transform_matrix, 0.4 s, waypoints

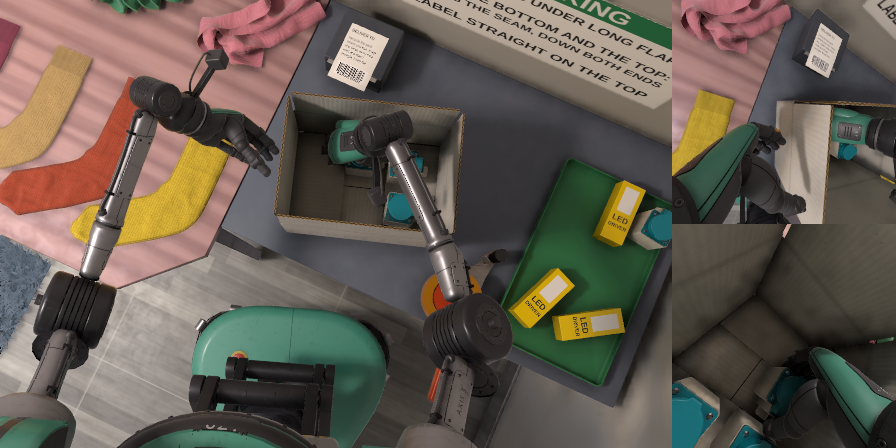R 533 -150 51, 9 -34 -94, 1 94 -34, 76, tips 15 1 124, 21 92 126, 4 92 125, -12 90 121, -28 91 109. L 492 11 175, -57 -73 -38, -53 -3 85, 80, tips 15 1 125, 21 -94 125, 4 -94 125, -13 -95 122, -27 -96 107. Base. Camera 269 -131 1199, 12 2 -99, 8 -100 -1
right matrix: -0.996 0.005 0.087 0.533 -0.024 0.942 -0.336 -0.150 -0.084 -0.337 -0.938 0.051; gripper: 0.076; thumb: 0.015 0.001 0.124; index: 0.021 0.092 0.126; middle: 0.004 0.092 0.125; ring: -0.012 0.090 0.121; little: -0.028 0.091 0.109
left matrix: 0.628 -0.526 -0.573 0.492 -0.686 -0.027 -0.727 0.011 0.367 0.850 -0.378 0.175; gripper: 0.080; thumb: 0.015 0.001 0.125; index: 0.021 -0.094 0.125; middle: 0.004 -0.094 0.125; ring: -0.013 -0.095 0.122; little: -0.027 -0.096 0.107
base: 0.000 0.000 0.000

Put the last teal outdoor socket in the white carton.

right matrix: -0.996 0.005 0.088 0.533 -0.024 0.941 -0.336 -0.150 -0.084 -0.337 -0.938 0.067; gripper: 0.079; thumb: 0.015 0.000 0.124; index: 0.021 0.093 0.125; middle: 0.004 0.093 0.125; ring: -0.012 0.094 0.121; little: -0.028 0.094 0.107
left matrix: 0.628 -0.525 -0.574 0.492 -0.687 -0.028 -0.726 0.011 0.365 0.851 -0.378 0.174; thumb: 0.015 0.001 0.124; middle: 0.004 -0.095 0.126
